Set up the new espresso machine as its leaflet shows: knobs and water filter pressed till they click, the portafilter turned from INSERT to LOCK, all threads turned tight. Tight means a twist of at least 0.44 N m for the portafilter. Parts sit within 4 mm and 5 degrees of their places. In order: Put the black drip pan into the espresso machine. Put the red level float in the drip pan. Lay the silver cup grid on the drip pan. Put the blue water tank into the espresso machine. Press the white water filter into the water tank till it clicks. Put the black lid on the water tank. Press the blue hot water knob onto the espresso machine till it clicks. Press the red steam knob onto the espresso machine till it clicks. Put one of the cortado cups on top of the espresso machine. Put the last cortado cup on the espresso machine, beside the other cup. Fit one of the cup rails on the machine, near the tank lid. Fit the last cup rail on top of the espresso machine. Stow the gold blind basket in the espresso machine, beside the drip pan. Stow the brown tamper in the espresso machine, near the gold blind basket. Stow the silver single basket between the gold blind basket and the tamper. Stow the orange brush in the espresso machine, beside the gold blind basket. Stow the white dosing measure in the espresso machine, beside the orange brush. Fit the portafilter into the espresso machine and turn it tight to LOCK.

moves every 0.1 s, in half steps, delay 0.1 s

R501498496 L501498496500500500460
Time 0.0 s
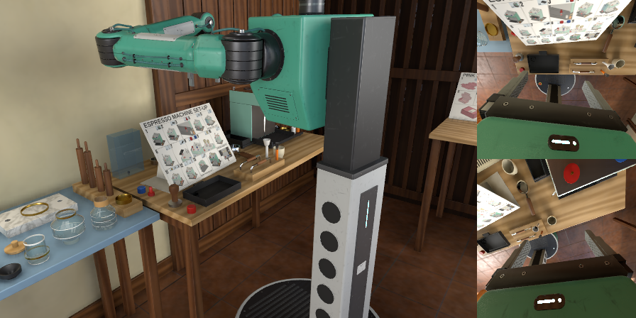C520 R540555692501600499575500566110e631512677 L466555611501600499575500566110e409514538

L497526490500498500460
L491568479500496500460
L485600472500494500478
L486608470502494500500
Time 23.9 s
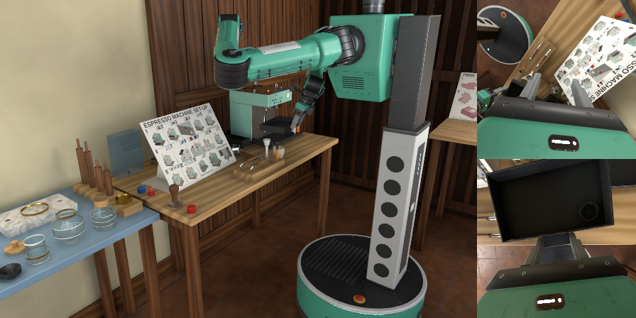C520 R563617678468593519551500586049e601551754 L490556621500600500401500514061e495530533

R576520582
R574524582500504500500
R564530583
R531538587502506500500
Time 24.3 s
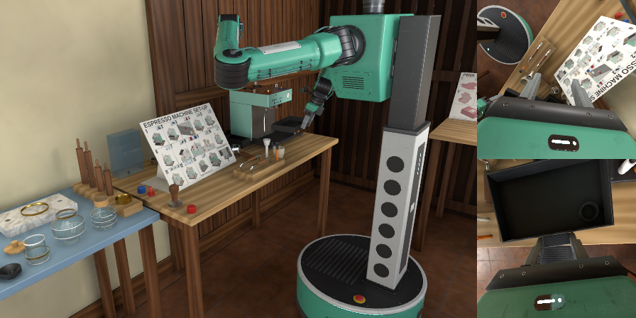C520 R579623698469593519553500585049e629548770 L490556620500600500401500514061e495530532

R492544590502508502500
R455544583500510502500
R433542570500510500500
R422536559500508500500
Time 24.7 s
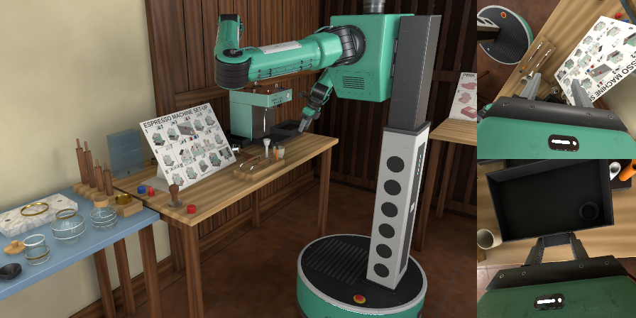C520 R574632713470593521558501582049e638546773 L490556621500600500401500514061e495530532

R423530547502508502500
R439524533
R459520521500504502500
R481510510
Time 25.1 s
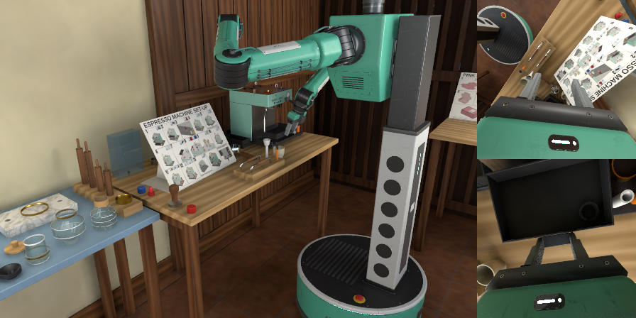C520 R559639722471593523562500579049e633547772 L489556621500600500401500514061e495530532

Re492496499
R502498500
hold
hold
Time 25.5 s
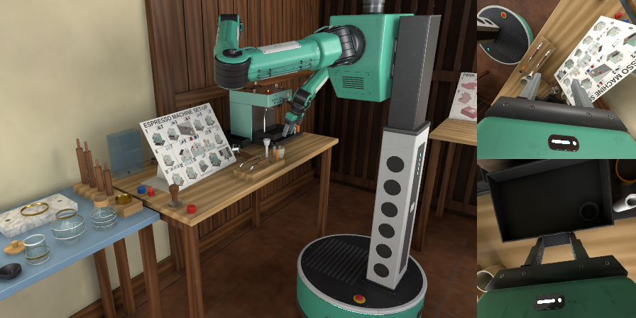C520 R558640723471593522562501578049e631547771 L490556620500600500401500514061e495530532

R500498502502500500500
R497498506504500501500
R495500509504500499500
R495500509504500499500
R495502507504500499500
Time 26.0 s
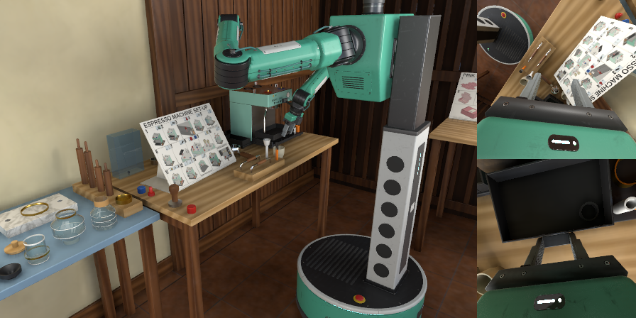C520 R557640724472593524562499578049e630547771 L489556620500600500401500514061e495530532

R497504506
R500508502
R502508500
hold
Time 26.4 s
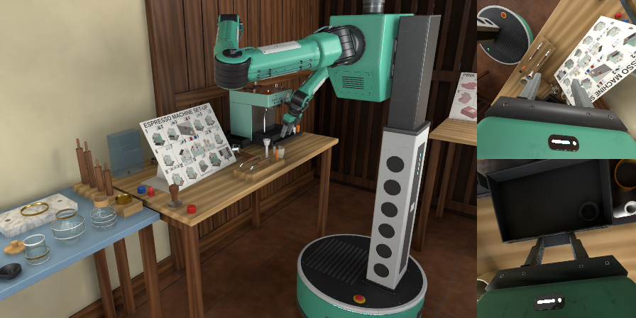C520 R556642725473593525562497578049e629547770 L489556620500600500401500514061e495530532

R502500500
R500498498
R499498494
R499500496498500504500
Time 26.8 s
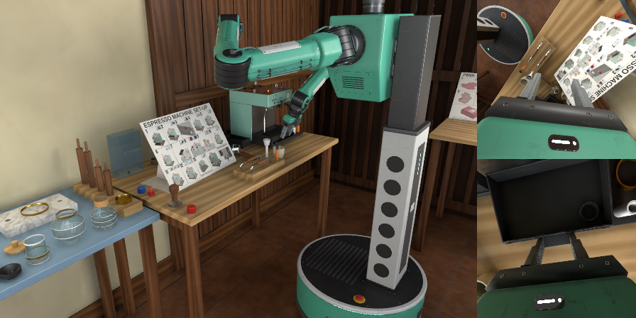C520 R555643725473593525562497578049e628548770 L489556620500600500401500514061e495530532

R500504498495500505500
R502502500
R504500501
hold
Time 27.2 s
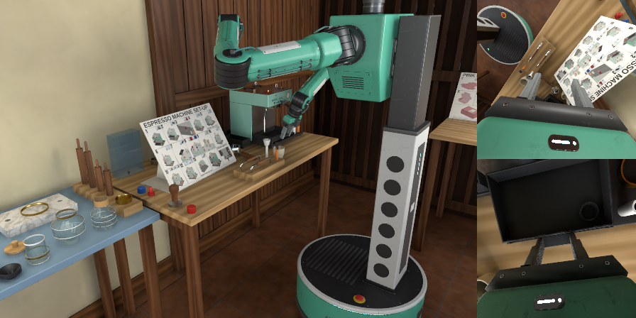C520 R555644725471593523562500578049e629549770 L490556621500600500401500514061e495530532

hold
R502502500
R504506501
R504510501
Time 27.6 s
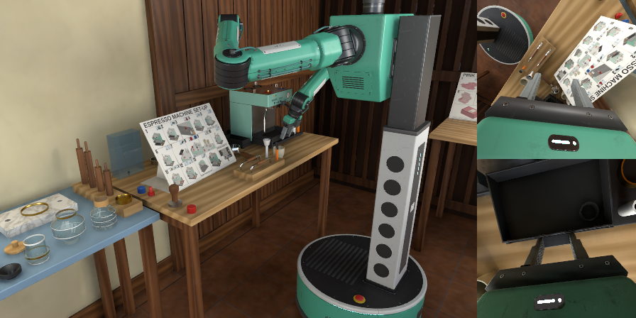C520 R555644725471593523562500578049e629549770 L489556620500600500401500514061e495530532

R502508500
R502508500
R502508500
R502508500
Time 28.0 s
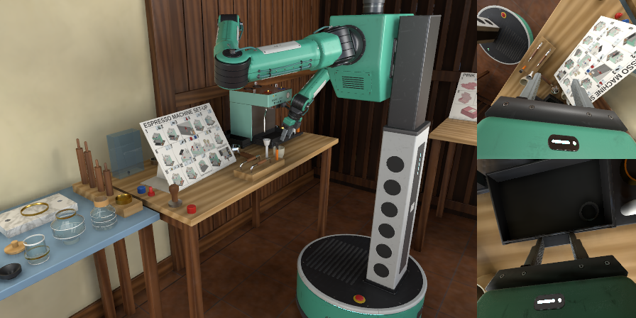C520 R556647725471593523562500578049e629550769 L489556620500600500401500514061e495530532

hold
hold
hold
R502498500
hold
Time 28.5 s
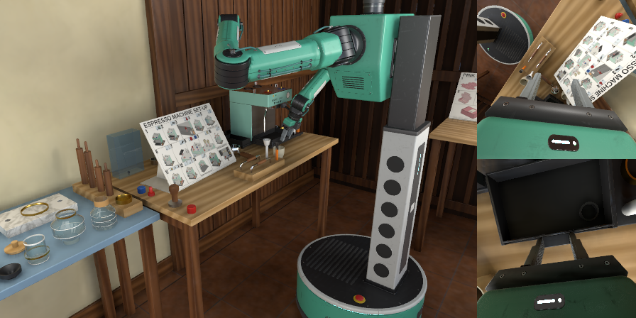C520 R555647725471593524562500578049e629551769 L489556620500600500401500514061e495530532

hold
R502498500502500502500
R502500500500500502512
R502500500500500500500
hold
